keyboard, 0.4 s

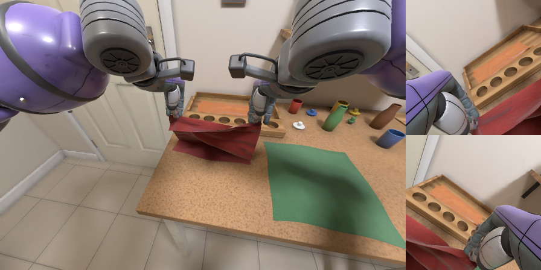R 126 205 281, 1 100 6, 17 -7 98, 0, tips 14 50 120, 23 52 124, 4 56 125, -12 49 122. L -66 213 317, 1 100 7, -17 7 -98, 0, tips 11 -46 121, 17 -57 125, 4 -56 125, -12 -51 122. Base. Head 8 42. Camera 362, 0 67 74, 100 0 0

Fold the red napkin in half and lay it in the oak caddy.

R> d3 r34 w11 i3 L> d4 r34 w10 i3
